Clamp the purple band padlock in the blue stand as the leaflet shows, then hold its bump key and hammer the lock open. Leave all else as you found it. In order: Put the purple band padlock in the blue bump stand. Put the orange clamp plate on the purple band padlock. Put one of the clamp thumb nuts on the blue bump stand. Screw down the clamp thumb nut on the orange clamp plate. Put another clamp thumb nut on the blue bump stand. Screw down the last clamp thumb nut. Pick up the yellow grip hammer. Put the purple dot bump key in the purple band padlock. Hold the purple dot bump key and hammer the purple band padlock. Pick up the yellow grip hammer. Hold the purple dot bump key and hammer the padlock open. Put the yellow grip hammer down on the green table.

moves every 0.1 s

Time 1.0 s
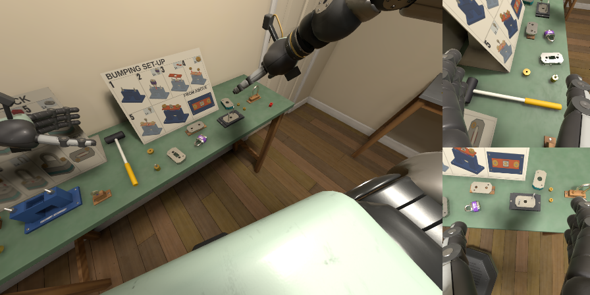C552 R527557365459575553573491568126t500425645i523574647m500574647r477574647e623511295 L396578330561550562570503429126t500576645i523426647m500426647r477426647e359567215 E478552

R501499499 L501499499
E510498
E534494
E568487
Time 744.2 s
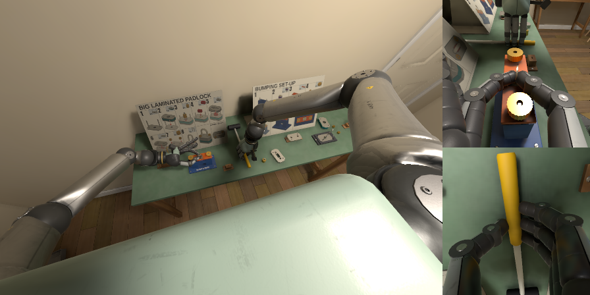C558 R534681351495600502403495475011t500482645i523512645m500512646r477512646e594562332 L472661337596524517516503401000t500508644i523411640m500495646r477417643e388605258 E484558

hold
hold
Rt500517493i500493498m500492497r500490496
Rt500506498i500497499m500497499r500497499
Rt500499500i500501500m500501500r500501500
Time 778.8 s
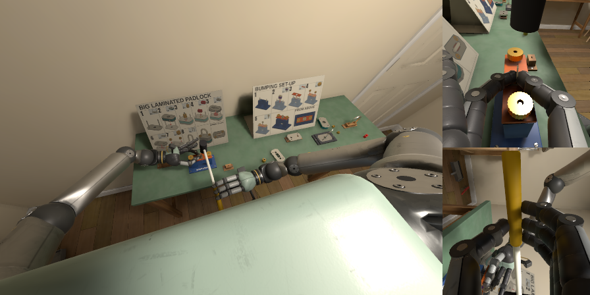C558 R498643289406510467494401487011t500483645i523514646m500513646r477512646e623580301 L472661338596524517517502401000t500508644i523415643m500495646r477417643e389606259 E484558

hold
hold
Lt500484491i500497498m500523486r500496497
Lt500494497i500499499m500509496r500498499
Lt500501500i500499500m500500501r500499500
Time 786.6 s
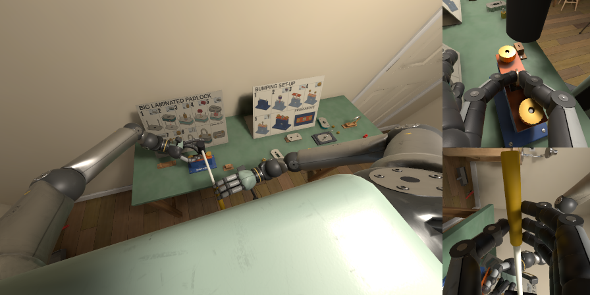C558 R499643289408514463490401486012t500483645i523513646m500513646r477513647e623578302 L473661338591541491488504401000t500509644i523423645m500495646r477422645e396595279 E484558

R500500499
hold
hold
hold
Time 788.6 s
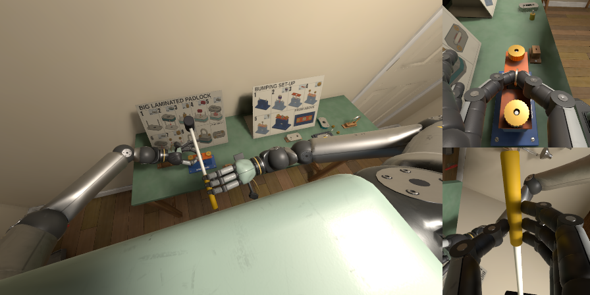C558 R491613288406514468502411455012t500484644i523513646m500513646r477513646e628568300 L473661338589541521521504402000t500508644i523423645m500495646r477422645e386606255 E484558

R496549495484500495500
R510589502471500491500
R518599510468500490500
R520594513470500490500e471540508 L499499499500501500500
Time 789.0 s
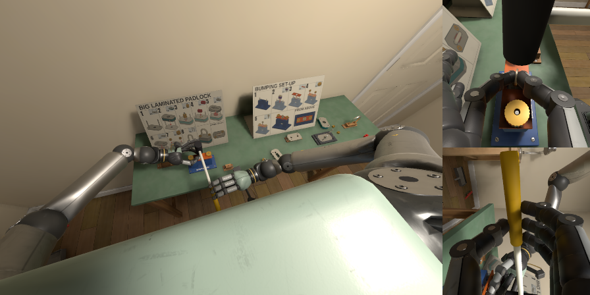C558 R496651290408512463489401496012t500483645i523513646m500513646r477513646e619582304 L473661338589541520521504402000t500508644i523423645m500495646r477422645e386606254 E484558

R522531507490500496500 L500500500501510500500
R524449499517501504500i500493497r500482493 L500500502501521500500
R524413494528501507500 L500500502500526500500
R504456492514500504500i500488495r500490496 L500499502499518501500
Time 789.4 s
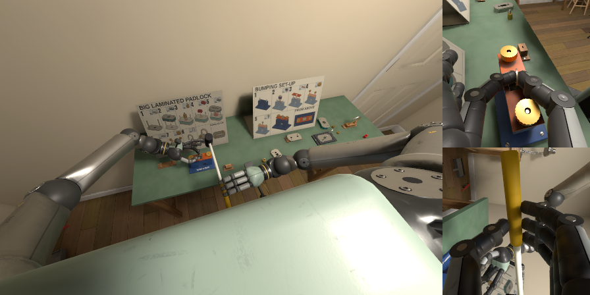C558 R505634291407514466494403477012t500483645i523513646m500513646r477513646e628572298 L473661338591540495492504400000t500508644i523423645m500495646r477422645e393598272 E484558

R481519493494499498500
R477531496489499497500 L499499500500502500500m500530481
R488513497
hold
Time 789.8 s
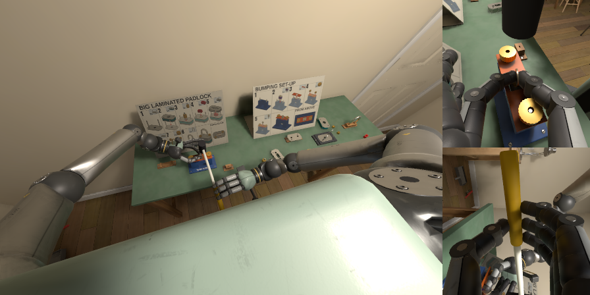C558 R499643289408513463491401488012t500483645i523513646m500513646r477513646e623579302 L473661338591540492490504401000t500509644i523423645m500495646r477422645e396596277 E484558

R502500498
L500499499500499500500
L500500497500489500500
L500500495500478500500
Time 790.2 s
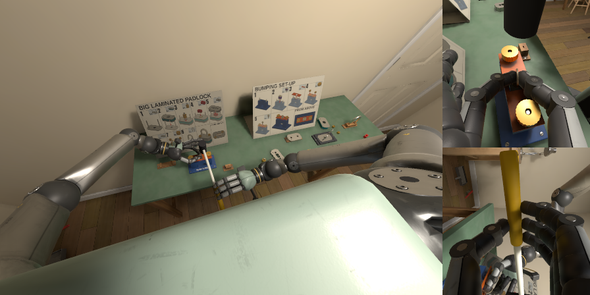C558 R499643289408513464491401488012t500483645i523513646m500513646r477513646e623579302 L473661338591541502501504400000t500509644i523423645m500495646r477422645e392599271 E484558

L499500494501471500500
L499500494501471500500e484525435
L499499497500489500500
L499499500500509500500
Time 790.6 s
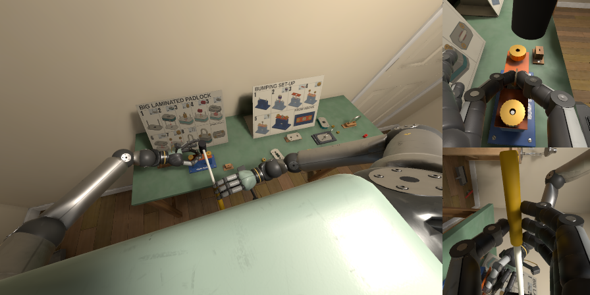C558 R499643289408513464491401487012t500483645i523513646m500513646r477513646e623579303 L473661338588541525525505403000t500507644i523423645m500494646r477422645e386608251 E484558

L499500502500512499500
hold
L499499499
hold
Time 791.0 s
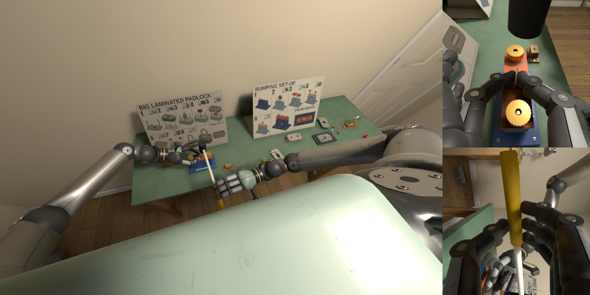C558 R499643289408513464491401487012t500483645i523513646m500513646r477513646e623579302 L473661338590540517517504402000t500508644i523423645m500495646r477422645e387605256 E484558

hold
L499499499500501500500
L499499499500502500500
L499499499500502500500
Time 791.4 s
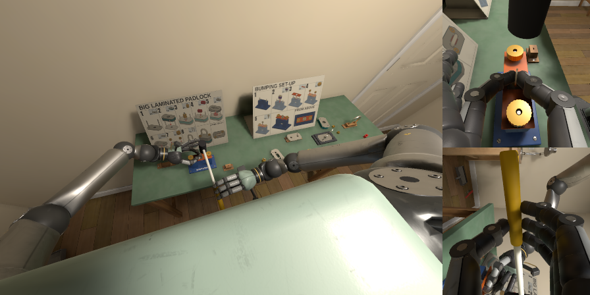C558 R499643289408513464491401488012t500483645i523513646m500513646r477513646e623579302 L473661338590540516515504401000t500508644i523423645m500495646r477422645e387605257 E484558

hold
hold
R500475498508499502500e507484499
R497448497516499505500e515471495
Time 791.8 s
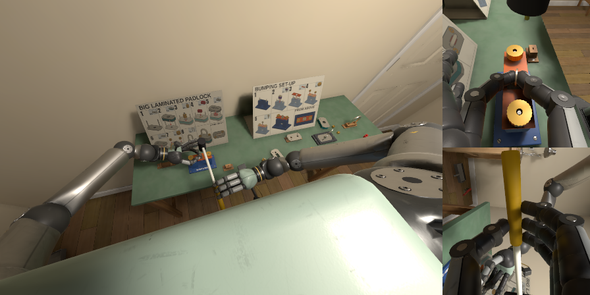C558 R499636289408514464493402480012t500483645i523513646m500513646r477513646e624576302 L473661337590540515515504401000t500508644i523423645m500495646r477422645e387605258 E484558

R481424496524499508500
R468421495526499509500
R477478494507499503500
R495547495485500495500
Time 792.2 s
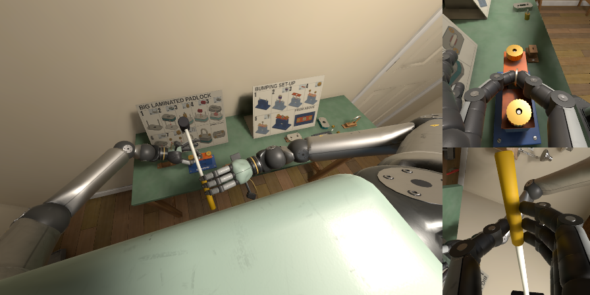C558 R490619288407515465499407462012t500483645i523513646m500513646r477513647e627569303 L473661338590540515515504401000t500508644i523423645m500495646r477422645e388605258 E484558

R511586503473501491500i500490496r500486495e478535511
R520597510469500490500e474539510
R523593513470500490500r500489496e472540507
R524539507487500495500 L500500500500508500500
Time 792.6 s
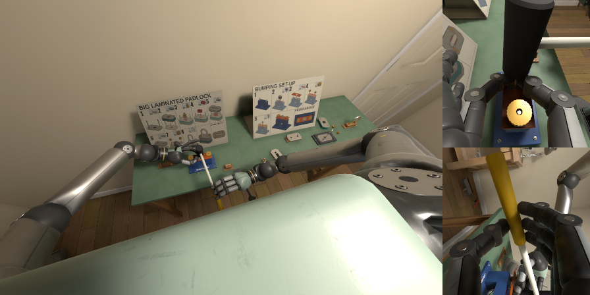C558 R498657291409511460486401503012t500484644i523509644m500514646r477519648e616586306 L473661338590540514514504401000t500508644i523423645m500494646r477422645e387605258 E484558

R526459500514500503500i500493498r500482493 L501500502500520500500
R529415496527501507500i500496499r500480492 L501500502500526500500
R510446494i500489496r500489495 L500499502500519501500
R483507492498500499500 L500499501500509501500
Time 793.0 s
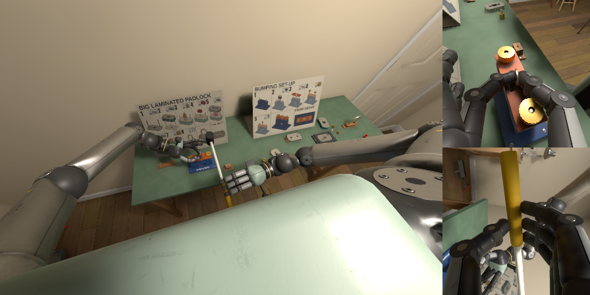C558 R504635290408515464492402480012t500484644i523513646m500513646r477513646e628569298 L472661339591541488485504401000t500508644i523423645m500495646r477422645e397594280 E484558

R473534494489499497500 L499499500
R483520497 L498499500
hold
hold
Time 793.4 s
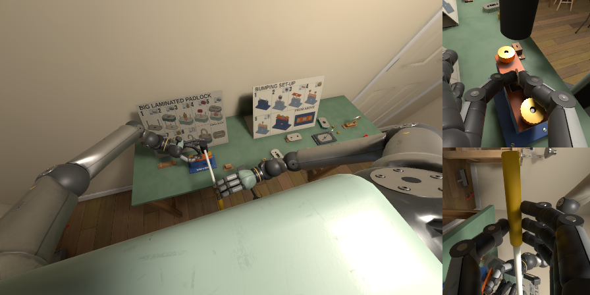C558 R499643289409514462490401488012t500484644i523513646m500513646r477513646e623578303 L473661338591541488485504401000t500509644i523423645m500495646r477422645e399594281 E484558

hold
hold
R498499500
hold
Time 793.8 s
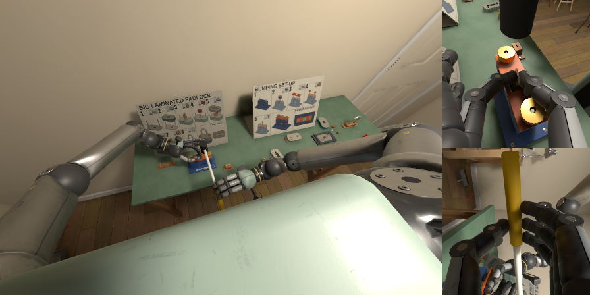C558 R499643289409514462490401488012t500484644i523513646m500513646r477513646e622578303 L473661339590541488485504401000t500509645i523423645m500495646r477422645e398593281 E484558

hold
R500499499 L499499499500500500500
L500500497500493500500
L499500496501484500500
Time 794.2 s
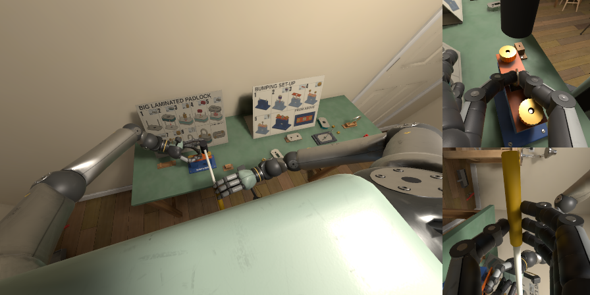C558 R499643289409514462490401489012t500484644i523513646m500513646r477513646e622578303 L473661338591541495492504400000t500509644i523423645m500495646r477422645e396596277 E484558

L499500495501480500500
L499500495500479499500t500477487m500528482
R500499499 L500500495500478499500
L500499496500480500500
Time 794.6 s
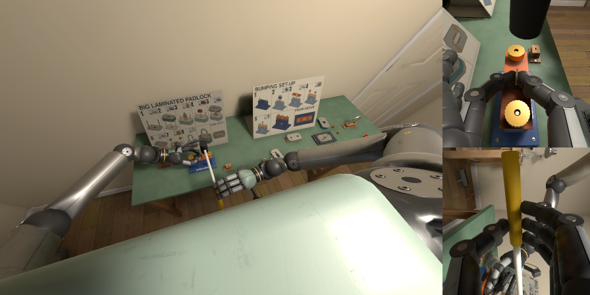C558 R499643289409514462490401488012t500484644i523513646m500513646r477513646e623578303 L473661338588541523523504403000t500508644i523423645m500495646r477422645e388607255 E484558

L499499497500487500500
Lt500479488m500530481
hold
hold
